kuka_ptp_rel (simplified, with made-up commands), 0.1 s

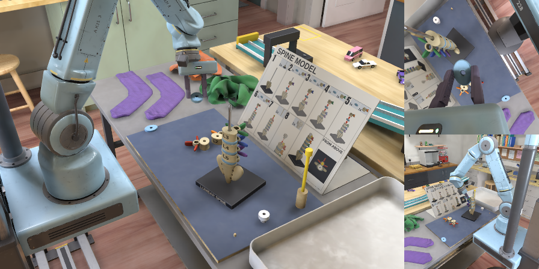R joints -11 22 8 121 -49 73 -49, 416 36 285, -20 -47 -86, -92 38 1, 33. Torso joints 573. Base. Camera -48 -874 871, 39 72 -58, 87 -49 -2

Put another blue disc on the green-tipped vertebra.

PTP_REL {A1 1.78, A2 -2.23, A3 -0.15, A4 0.94, A5 -2.33, A6 -2.55, A7 -6.47}
GRIP(1.0)
